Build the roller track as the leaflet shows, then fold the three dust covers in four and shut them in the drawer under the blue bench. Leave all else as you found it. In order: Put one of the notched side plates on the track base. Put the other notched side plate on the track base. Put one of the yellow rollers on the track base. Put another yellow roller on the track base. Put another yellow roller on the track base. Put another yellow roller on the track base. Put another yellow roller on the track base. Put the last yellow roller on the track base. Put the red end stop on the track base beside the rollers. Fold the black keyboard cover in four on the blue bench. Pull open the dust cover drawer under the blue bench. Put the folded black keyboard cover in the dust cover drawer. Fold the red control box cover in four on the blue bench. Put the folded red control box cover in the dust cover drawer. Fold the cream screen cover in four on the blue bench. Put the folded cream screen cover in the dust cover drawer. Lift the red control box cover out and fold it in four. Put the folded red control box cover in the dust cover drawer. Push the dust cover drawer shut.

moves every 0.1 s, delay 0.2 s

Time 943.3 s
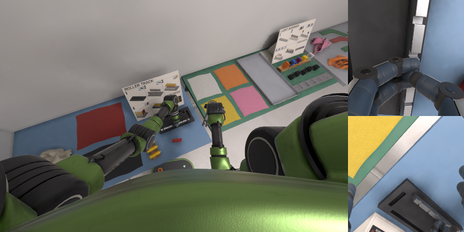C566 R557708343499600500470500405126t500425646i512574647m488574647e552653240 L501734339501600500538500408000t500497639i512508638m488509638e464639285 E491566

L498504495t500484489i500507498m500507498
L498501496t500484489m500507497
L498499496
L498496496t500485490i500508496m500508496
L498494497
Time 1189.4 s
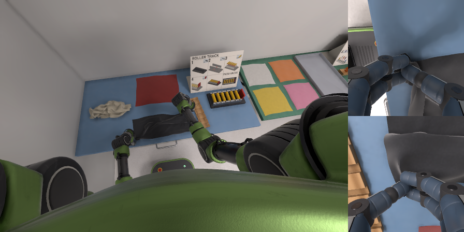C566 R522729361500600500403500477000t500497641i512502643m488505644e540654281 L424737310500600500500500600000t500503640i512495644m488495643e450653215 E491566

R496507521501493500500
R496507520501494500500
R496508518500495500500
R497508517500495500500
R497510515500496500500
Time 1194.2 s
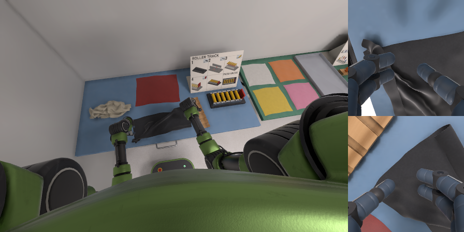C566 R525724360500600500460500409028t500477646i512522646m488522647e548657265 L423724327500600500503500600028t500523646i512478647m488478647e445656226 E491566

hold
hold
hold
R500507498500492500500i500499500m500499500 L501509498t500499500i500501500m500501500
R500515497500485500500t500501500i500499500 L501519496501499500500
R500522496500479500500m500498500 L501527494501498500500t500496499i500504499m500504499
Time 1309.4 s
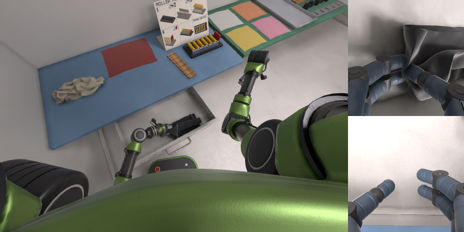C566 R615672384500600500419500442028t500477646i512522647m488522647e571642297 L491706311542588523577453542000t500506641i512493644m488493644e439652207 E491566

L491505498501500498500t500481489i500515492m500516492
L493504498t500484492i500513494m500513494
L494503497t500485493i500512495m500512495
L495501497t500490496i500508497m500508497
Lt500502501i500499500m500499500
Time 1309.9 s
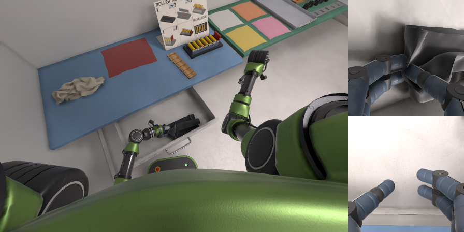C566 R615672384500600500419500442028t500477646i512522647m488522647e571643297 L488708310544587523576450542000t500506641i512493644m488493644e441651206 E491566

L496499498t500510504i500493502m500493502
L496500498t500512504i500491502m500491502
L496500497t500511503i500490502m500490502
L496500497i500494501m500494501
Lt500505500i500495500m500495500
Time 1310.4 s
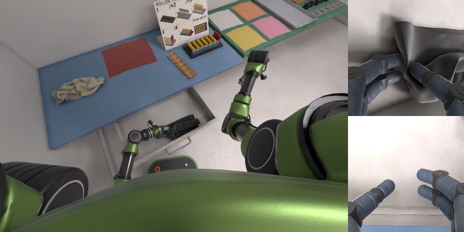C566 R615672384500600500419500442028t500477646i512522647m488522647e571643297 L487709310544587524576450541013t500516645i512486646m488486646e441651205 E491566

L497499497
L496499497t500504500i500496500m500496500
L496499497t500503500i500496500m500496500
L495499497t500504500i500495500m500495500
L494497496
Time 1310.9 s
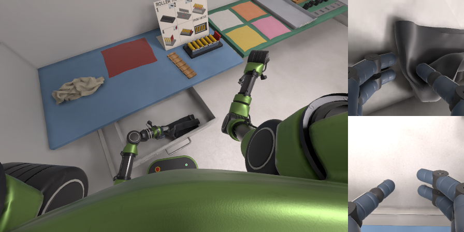C566 R615672384500600500419500442028t500477646i512522647m488522647e571643297 L486709309544587523576450541027t500523646i512479646m488479647e442651204 E491566

L492495495m500496500
L489492494
L487489493m500499500
L486487492
L486485493499499501500m500501500
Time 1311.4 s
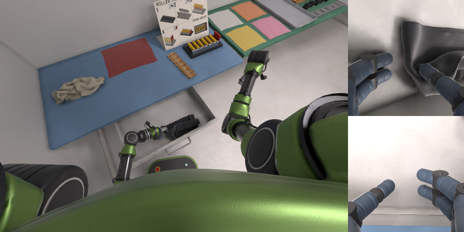C566 R615672384500600500419500442028t500477646i512522647m488522647e571642297 L483707307544587524576450541034t500526646i512475646m488474647e443650202 E491566

L487482494498499503500
L488478497496498506500
L489474499494497508500
L491471501493496510500
L492470502492495511500
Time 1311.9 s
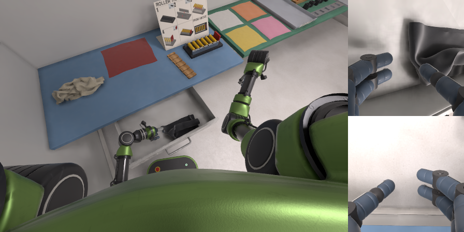C566 R615672384500600500419500442028t500477646i512522647m488522647e571643297 L478700305540589522577454544034t500526646i512475646m488475647e446649200 E491566

L492469503492495512500
L492470503492496511500
L494478502494497508500
L496487501496498505500
hold
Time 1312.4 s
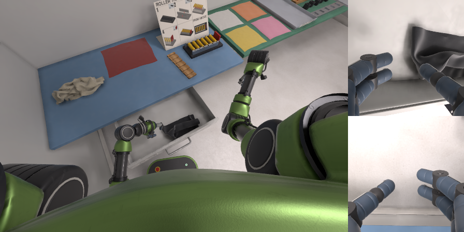C566 R615672384500600500419500442028t500477646i512522647m488522647e571643297 L474689306526596514580471552034t500526646i512475646m488475647e443650203 E491566

hold
L500499499
hold
L501500500t500503500i500497500m500497500
L505501503500500501500
L510502506500501502500t500504500i500496500m500496500
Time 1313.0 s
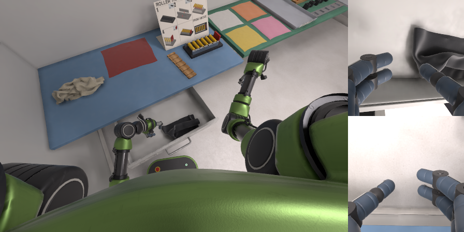C566 R615672384500600500419500442028t500477646i512522647m488522647e571643297 L474687306523597512580475554034t500526646i512475646m488475647e443651205 E491566

L514503509499501503500t500503500i500497500m500496500
L516504510499501503500t500504500i500496500m500496500
L516504510498501503500t500504500i500496500m500496500
L517504510499501503500i500496500m500497500
L517503510498502503500t500504500i500495500m500495500
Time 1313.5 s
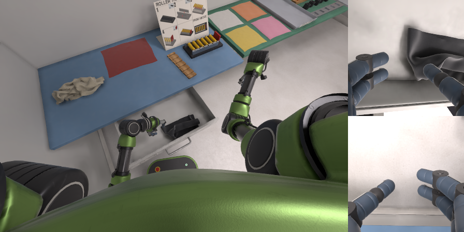C566 R615672384500600500419500442028t500477646i512522647m488522647e571643297 L478688309520597511582478553046t500532646i512469646m488469647e441652209 E491566

L517503511499502503500t500504500
L516503511499501503500t500505500i500495500m500495500
L517504511499501503500
L517504511499501503500t500505500i500495500m500495500
L517504511498501503500
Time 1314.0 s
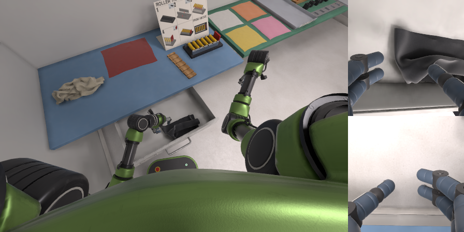C567 R615672384500600500419500442028t500477646i512522647m488522647e571643297 L485690314516598508583482552058t500538646i512463646m488463647e439654217 E491566

L517503510498501503500t500506500i500494500m500494500
L516503510498501503500t500504500i500496500m500496500
L517503511499501503500t500506500i500494500m500494500
L516504511499502503500t500504500i500496500m500496500
L517503511499502503500t500505500i500495500m500494500
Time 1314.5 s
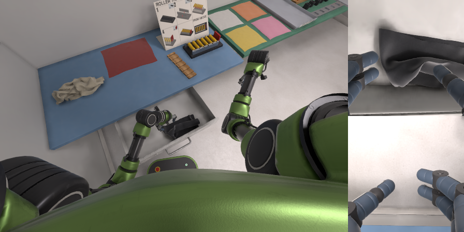C567 R615672384500600500419500442028t500477646i512522647m488522647e571643297 L491692318511599505585488552071t500544646i512457646m488457647e441655225 E491566

L516504510498501503500t500504500i500496500
L517503510499501503500t500505500i500495500m500495500
L517504510499501503500t500504500i500496500m500496500
L517504511499501503500t500505500i500494500m500495500
L517503511498501503500t500504500m500496500
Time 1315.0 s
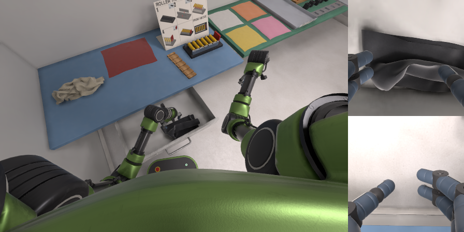C567 R615672384500600500419500442028t500477646i512522647m488522647e571643297 L498693322507600503586492550085t500552646i512450647m488450647e443656234 E491566

L516504511498501503500t500505500i500495500m500495500
L516503511498502503500t500505500i500496500m500495500
L516504510499502503500t500505500i500495500m500495500
L515505510499501503500
L513509508
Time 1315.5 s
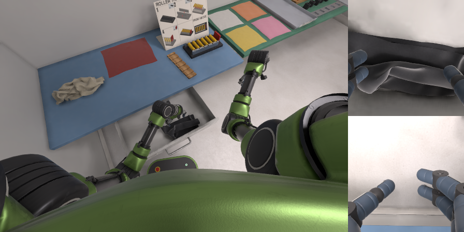C567 R615672384500600500419500442028t500477646i512522647m488522647e571643297 L504695327503600501587497549099t500559646i512443647m488443647e447656242 E491566

L510513506
L507517504
L504519503
L504520503
L503519502
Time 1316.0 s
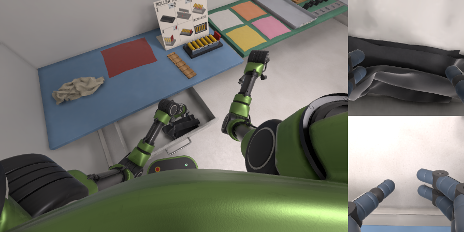C567 R615672384500600500419500442028t500477646i512522647m488522647e571643297 L509700330500600500588500548103t500561646i512440647m488441647e451655247 E491566

L502514501
L501508500
hold
hold
hold
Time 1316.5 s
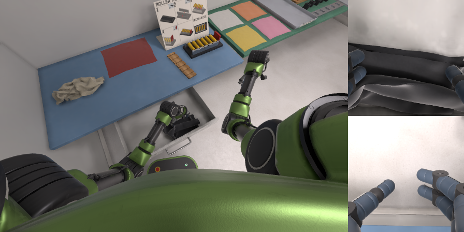C567 R615672384500600500419500442028t500477646i512522647m488522647e571643297 L510706331500600500588500548104t500561646i512440647m488441647e451655247 E491566

L501504499
L503508497
L505508494
L506505490
L506502487
L507500486
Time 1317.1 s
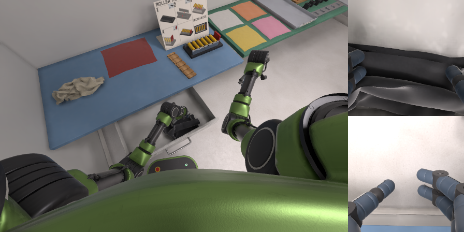C567 R615672384500600500419500442028t500477646i512522647m488522647e571643297 L511708330500600500588500548104t500561646i512440647m488441647e451655247 E491566

L507500485
L507500485
L507500485
L507499485
L507499485
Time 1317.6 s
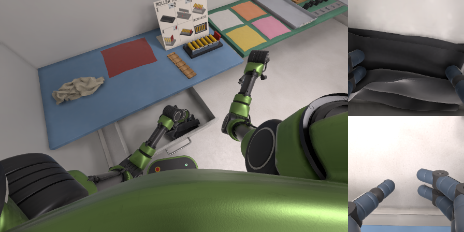C567 R615672384500600500419500442028t500477646i512522647m488522647e571643297 L514708326500600500588500548104t500561646i512440647m488441647e450655245 E491566

L507499485
L507499485
L507500485
L507499485
L507499485m500499500
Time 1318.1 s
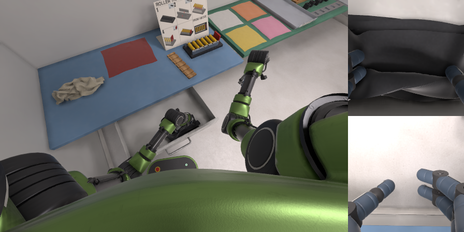C567 R615672384500600500419500442028t500477646i512522647m488522647e571643297 L517708320500600500588500548104t500561646i512440647m488441647e449656242 E491566

L507498486
L505497487
L503493490
L501488494
L498483497
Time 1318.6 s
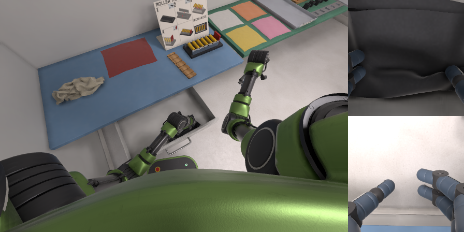C567 R615672384500600500419500442028t500477646i512522647m488522647e571643297 L520708315500600500588500548104t500561646i512440647m488440647e448656240 E491566

L494480499t500497500i500503500m500503500
L487478499500499500500t500490501i500508501m500507501
L480475499500498500500t500480501i500516501m500515501
L474473498500497500500t500498499i500503499m500503499
L471472498500496500500t500495500i500506500m500505500
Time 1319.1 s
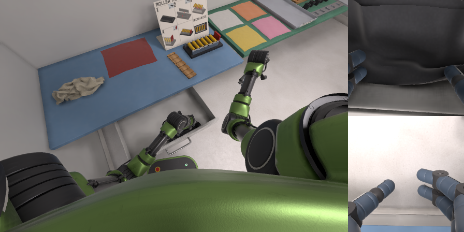C567 R615672384500600500419500442028t500477646i512522647m488522647e571643297 L519702314500600500588500548097t500557646i512443647m488443647e447656239 E491566

L469472498500496501500t500505499i500498499m500499499
L469472498500496501500t500499499i500502499m500503499
L468472498500496501500t500499499i500502500m500501500
L470474498500496500500t500490499i500508500m500507500
L478480499t500500499i500500501m500501500
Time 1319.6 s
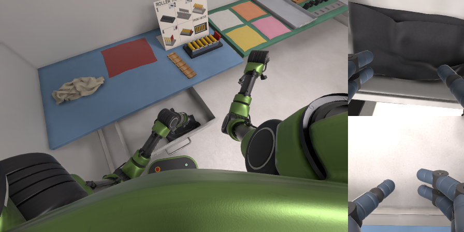C567 R615672384500600500419500442028t500477646i512522647m488522647e571643297 L508692313500600500585500552082t500550646i512451646m488450647e444656235 E491566

Lt500502500i500498500
hold
hold
L499499499
hold
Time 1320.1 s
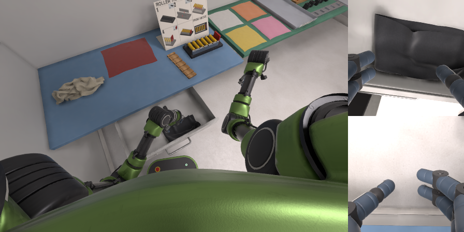C567 R615672384500600500419500442028t500477646i512522647m488522647e571643297 L500685313500600500583499555079t500548645i512452647m488453647e443656233 E491566

L500500499t500498500i500503500m500502500
L504502501t500495500m500504500
L508504504501501498500t500497500i500503500m500503500
L512506507t500495500i500504500m500504500
L514507508502502497500t500486499i500511500m500511500
L515507508502502497500t500499500i500501500m500501500
